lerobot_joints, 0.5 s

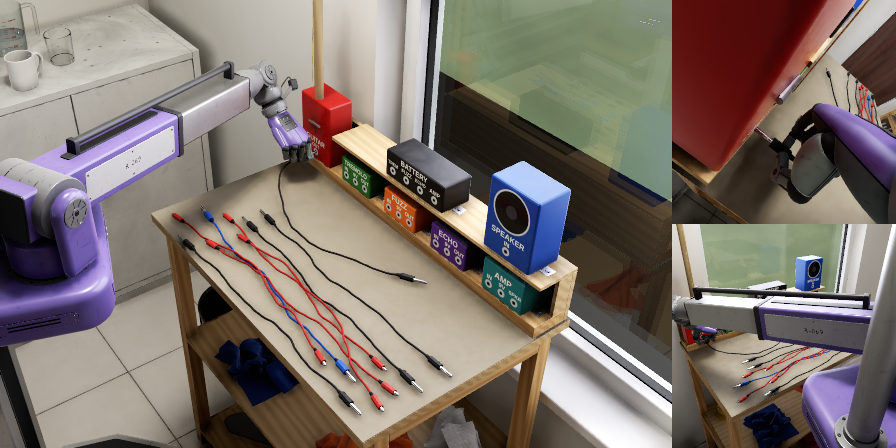R joints -45 83 242 -33 -91 114, 626 432 882, 5 9 -99, 41 -91 -6, 0, tips 18 37 105, 19 58 105, 7 33 70, -8 29 64, -17 31 57. Torso joints 683. Base. Camera 209 -1316 2053, 22 76 -61, 96 -28 0
{"j1.pos": -45.1, "j2.pos": 82.5, "j3.pos": 242.2, "j4.pos": -32.8, "j5.pos": -91.2, "j6.pos": 114.4, "grip.pos": 0, "thumb_x.pos": 18.1, "thumb_y.pos": 36.9, "thumb_z.pos": 104.6, "index_x.pos": 18.8, "index_y.pos": 57.8, "index_z.pos": 104.5, "middle_x.pos": 6.8, "middle_y.pos": 32.5, "middle_z.pos": 70.2, "ring_x.pos": -8.1, "ring_y.pos": 28.8, "ring_z.pos": 64.1, "little_x.pos": -17.1, "little_y.pos": 31.0, "little_z.pos": 56.6, "t1.pos": 682.6, "forward.pos": 0.0, "left.pos": 0.0, "turn_left.pos": 0.0}

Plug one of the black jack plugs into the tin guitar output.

{"j1.pos": -44.8, "j2.pos": 82.5, "j3.pos": 251.7, "j4.pos": -33.5, "j5.pos": -89.8, "j6.pos": 114.9, "grip.pos": 0, "thumb_x.pos": 22.5, "thumb_y.pos": 60.9, "thumb_z.pos": 81.8, "index_x.pos": 24.0, "index_y.pos": 36.6, "index_z.pos": 89.2, "middle_x.pos": 6.8, "middle_y.pos": 32.5, "middle_z.pos": 70.1, "ring_x.pos": -7.9, "ring_y.pos": 29.1, "ring_z.pos": 63.4, "little_x.pos": -16.8, "little_y.pos": 31.1, "little_z.pos": 57.7, "t1.pos": 682.6, "forward.pos": 0.0, "left.pos": 0.0, "turn_left.pos": 0.0}
